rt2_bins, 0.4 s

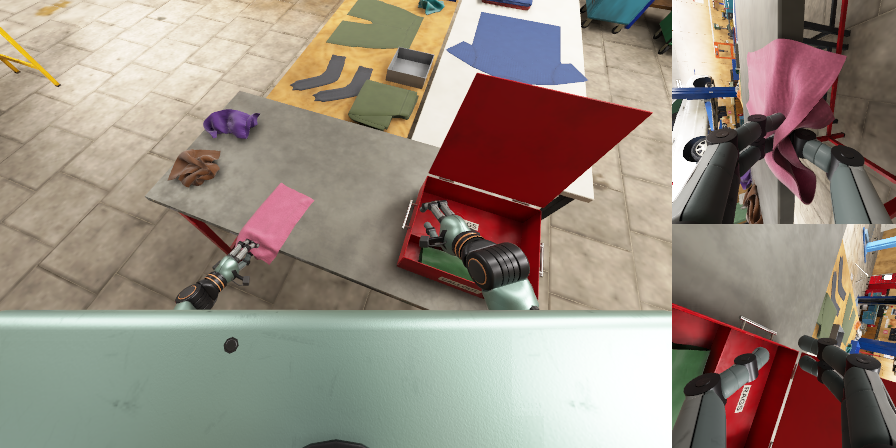R 419 -240 1072, 75 16 -64, 63 14 77, 30, tips 0 -24 145, 12 23 147, -12 23 146. L 422 278 862, 82 -43 -37, -33 17 -93, 0, tips 0 5 143, 12 -6 145, -12 -7 144. Base. Head 0 63. Camera 114 0 1638, 45 0 -89, 0 -100 0

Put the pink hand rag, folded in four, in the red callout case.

0 128 128 128 128 128 128 195 128 128 128 128 128 128 128 128 128 123 131 130 130 131 128 255 128 128 128 128 128 128 128 128 128 128 128 128 128 128
